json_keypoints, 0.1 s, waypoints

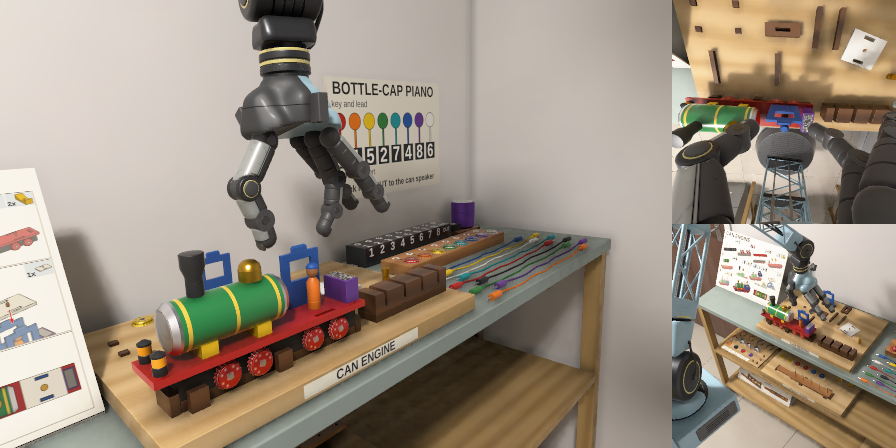R 706 121 178, -1 1 -100, 11 -99 -1, 66, tips 0 -46 176, 30 124 158, 0 44 178, -30 124 157. Camera 229 402 280, 80 -57 -19, -59 -81 -6
{"arm": {"points": [707.6, 119.9, 297.9, 701.3, 163.9, 178.4, 710.6, 78.1, 177.5], "thumb": [0.0, -46.0, 175.6], "index": [30.3, 123.9, 157.7], "middle": [0.0, 43.6, 178.0], "ring": [-30.3, 124.1, 157.2]}}

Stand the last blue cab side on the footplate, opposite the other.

{"arm": {"points": [708.1, 119.7, 297.2, 702.0, 163.6, 177.6, 711.2, 77.6, 176.8], "thumb": [0.0, -46.1, 175.7], "index": [30.3, 124.4, 157.7], "middle": [0.0, 43.5, 177.9], "ring": [-30.3, 124.1, 157.4]}}
